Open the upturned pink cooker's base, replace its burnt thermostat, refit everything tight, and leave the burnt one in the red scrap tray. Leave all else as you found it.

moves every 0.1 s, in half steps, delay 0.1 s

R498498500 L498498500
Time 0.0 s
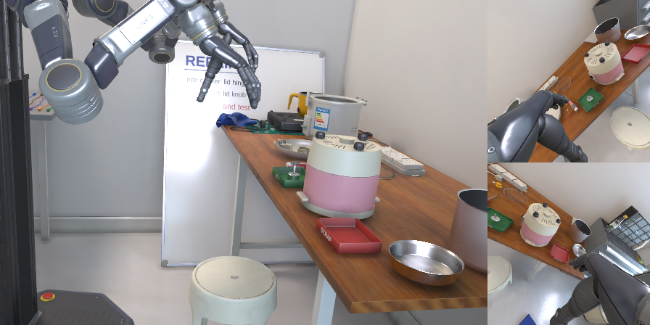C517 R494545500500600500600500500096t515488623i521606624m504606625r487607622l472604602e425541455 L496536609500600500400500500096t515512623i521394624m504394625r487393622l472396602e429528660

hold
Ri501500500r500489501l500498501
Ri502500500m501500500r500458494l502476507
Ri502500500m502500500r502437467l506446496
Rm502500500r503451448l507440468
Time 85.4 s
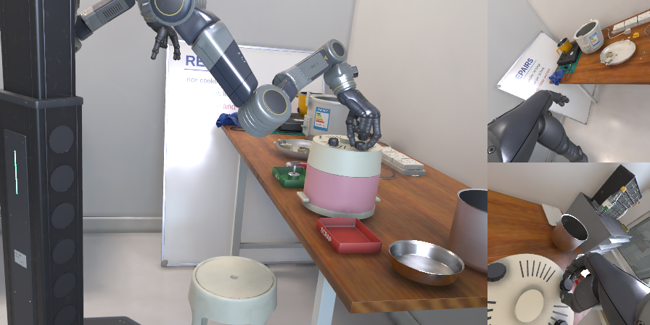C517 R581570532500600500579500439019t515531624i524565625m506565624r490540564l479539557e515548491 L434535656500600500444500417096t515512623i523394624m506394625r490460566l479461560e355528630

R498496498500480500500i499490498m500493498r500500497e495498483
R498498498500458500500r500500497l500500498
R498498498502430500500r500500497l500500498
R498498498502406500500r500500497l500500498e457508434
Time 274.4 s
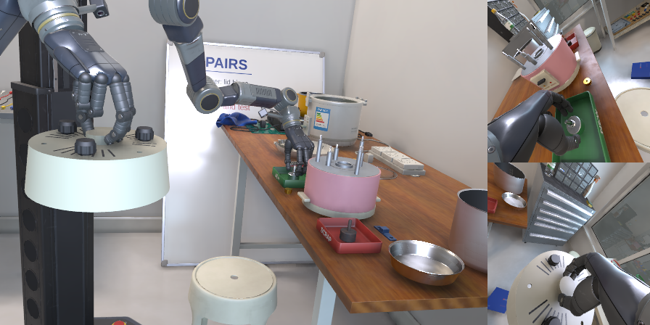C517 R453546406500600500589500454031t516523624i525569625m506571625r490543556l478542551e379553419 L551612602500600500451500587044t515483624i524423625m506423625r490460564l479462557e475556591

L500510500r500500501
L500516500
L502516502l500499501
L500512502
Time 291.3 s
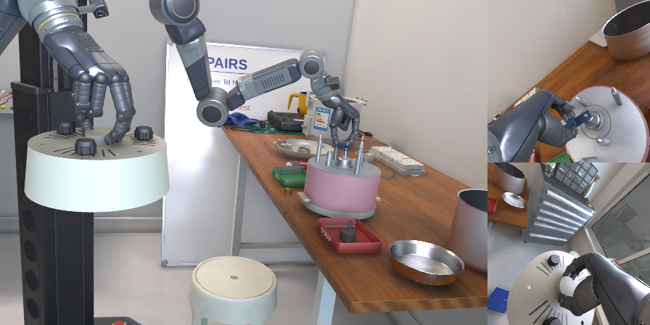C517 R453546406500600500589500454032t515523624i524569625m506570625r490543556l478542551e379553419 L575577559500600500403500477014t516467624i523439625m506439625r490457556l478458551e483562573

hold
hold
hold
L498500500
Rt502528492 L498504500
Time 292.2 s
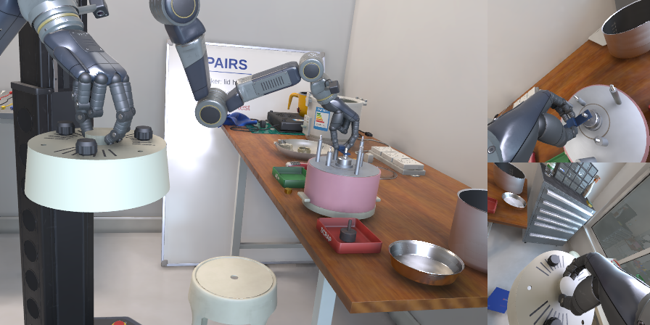C517 R453546406500600500589500454032t514523624i524569625m506571625r490543556l478542551e379553419 L575579559500600500403500477014t516467625i523438626m506439626r490457556l478458551e482562572

hold
hold
L498500500t501492498i500505499m500505498
Lt500497499i500502499m500502499
Lt500501500i500499500m500499500
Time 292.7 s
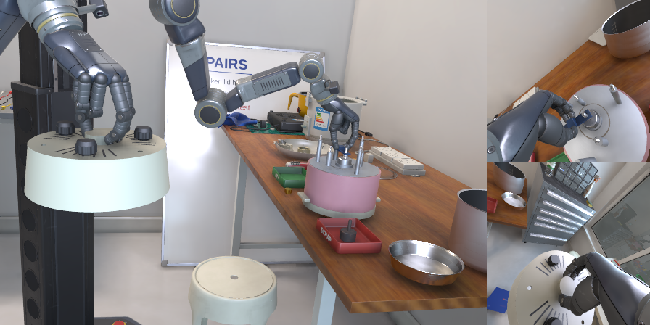C517 R453546406500600500589500454032t514523624i524569625m506571625r490543556l478542551e379553419 L576579559500600500403500477014t516468625i524439626m506439625r490457556l478458551e482563572

Lt500502500i499497500m500498500
Lt500503500i500496500m500496500
Lt500504500i500496500m500496500
Lt500506500i500495500m500495500r500500503l500502504
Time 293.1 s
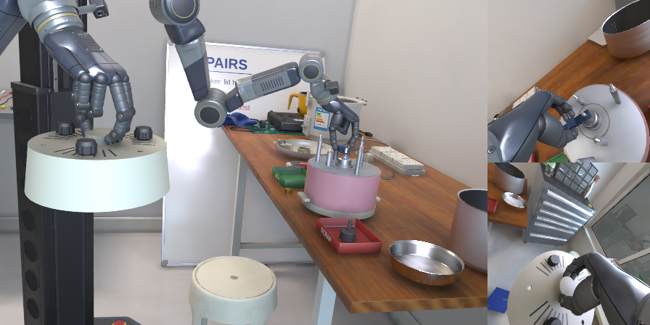C517 R453546406500600500589500454032t514523624i524569625m506571625r490543556l478542551e379553419 L575579559500600500403500477020t515471625i523435626m506435625r490457556l478458551e482563572

Rt504528491 Lt500504500r500501503l500501503
Li500498500r500502507l501502506
Lr500501504l501500503
Ll500500503
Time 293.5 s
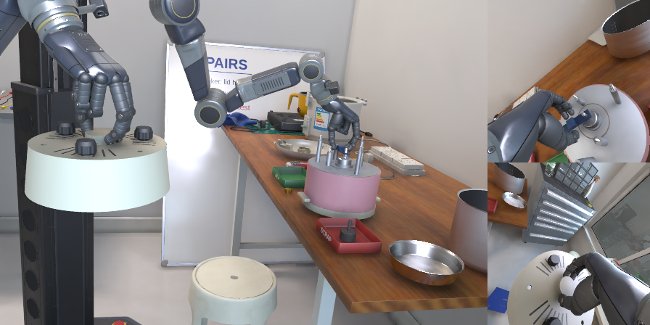C517 R453546406500600500589500454032t515523624i524569625m506571625r490543556l478542551e379553419 L575579559500600500403500477029t515475625i523431626m506432626r490459560l478460555e482563572

L498492502r500500502l500500502
L498482502
L498466500r500500502
L498454502r500500502l501500501
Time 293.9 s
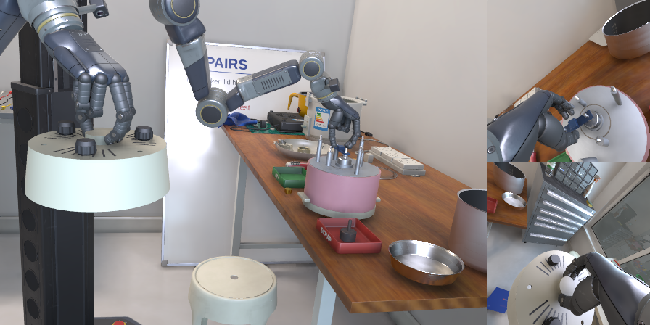C517 R453546406500600500589500454032t515523624i524569625m506571625r490543556l478542551e379553419 L575577559500600500403500477029t515475625i523431626m506431626r490459564l478461558e483562572

L504446512e529478520
L512446526500504500500
L527466557500510500500
L539490583498514500500
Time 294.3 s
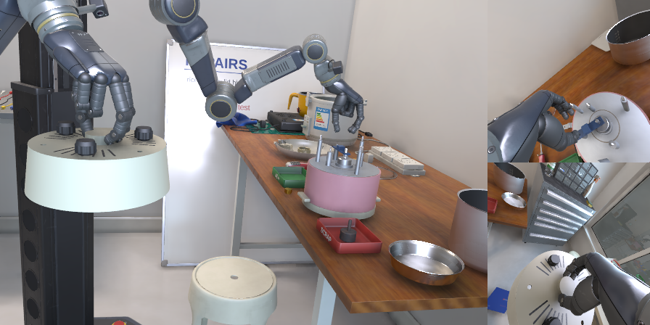C517 R453546406500600500589500454032t515523624i524569625m506571625r490543556l478542551e379553419 L578566563500600500402500480029t515475625i523431626m506431626r490459565l479461559e489558576

L545504592498516500500r500501501
L543514593500516500500
L539534583500516498500e507480529
L533556570500514498500e501488522
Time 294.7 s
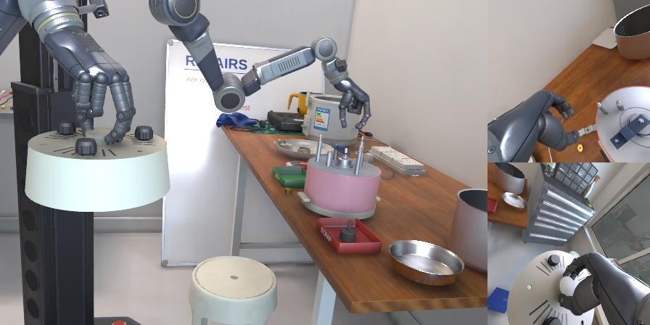C517 R453546406500600500589500454032t515523624i524569625m506571625r490543556l478542551e379553419 L587568583499600499400499491029t515475625i523431626m506431626r490460566l479461559e492552583

L524576553502512498500e497498509
L516590536502510498500
L510598523500508498500
L506600515500508500500
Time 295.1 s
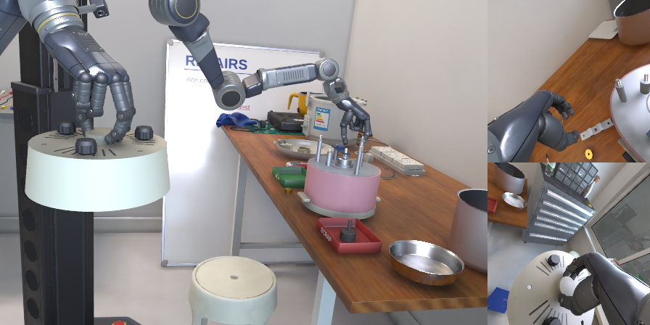C517 R453546406500600500589500454032t515523624i524569625m506571625r490543556l478542551e379553419 L593585593500600500400500500029t515475625i523431626m506431626r490460566l479461559e492551586

L504600512500508500500
L502596510502506498500
L501576506
L498550502
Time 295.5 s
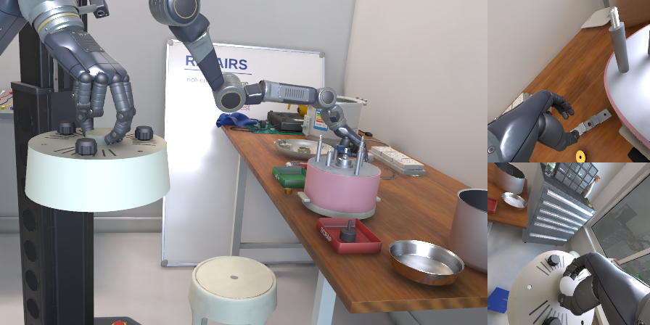C517 R453546406500600500589500454032t515523624i524569625m506571625r490543556l478542551e379553419 L594607596500600500400500505029t515475625i523431626m506431626r490460566l479461559e493552583

L498528498
L498516498500500500500
hold
hold
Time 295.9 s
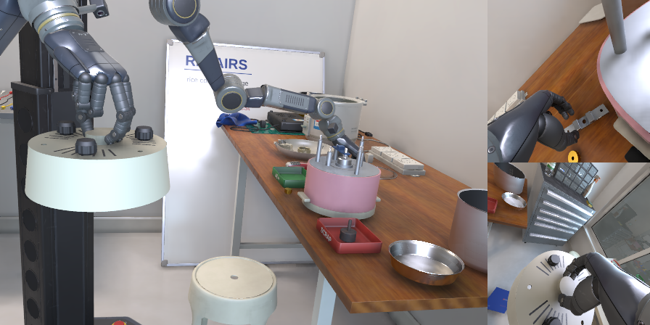C517 R453546406500600500589500454032t515523624i524569625m506571625r490543556l478542551e379553419 L594613596500600500400500505029t515475625i523431626m506431626r490460566l479461559e493552582

L498498500
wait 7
L498504500
L498512498500502500500
L498518498
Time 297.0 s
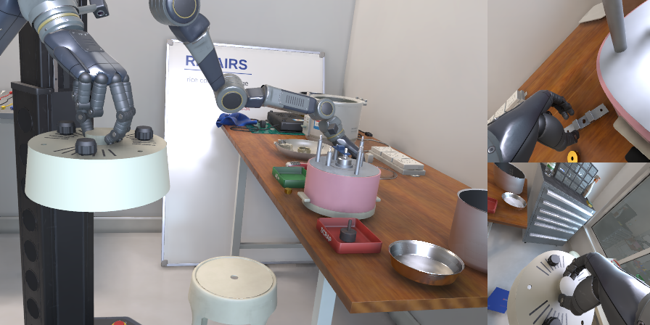C517 R453546406500600500589500454032t515523624i524569625m506571625r490543556l478542551e379553419 L594614596500600500400500505029t515475625i523431626m506431626r490460566l479461559e494552582

L498522500
L498518500
L498512500
hold
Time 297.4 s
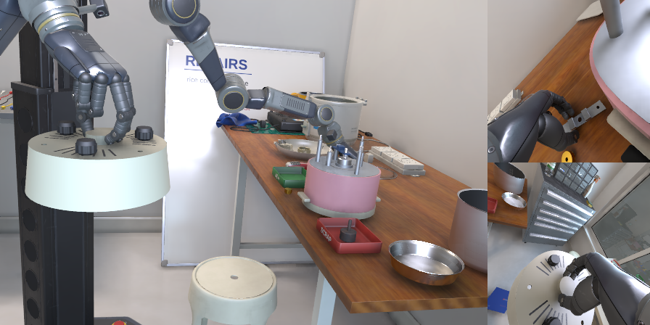C517 R453546406500600500589500454032t515523624i524569625m506571625r490543556l478542551e379553419 L594618596500600500400500506029t515475625i523431626m506431626r490460566l479461559e495552581

hold
hold
Lt500494500i500506500m500505500
hold
Lt500494500i500506500m500506500
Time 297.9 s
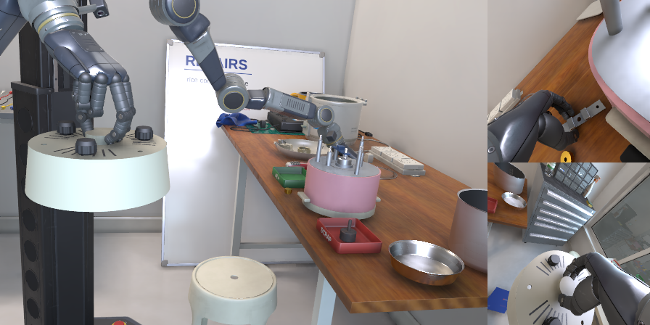C517 R453546406500600500589500454032t515523624i524569625m506571625r490543556l478542551e379553419 L594619596500600500400500506023t515472625i523434626m506434626r490460566l479461559e495552581

Lt500495500i500506500m500506500
Lt500496499i500502499m500502499
Lt500491497i499503498m500503498r500499498l500500499
Lt501486495i499505498m499504497r500500497l500500497
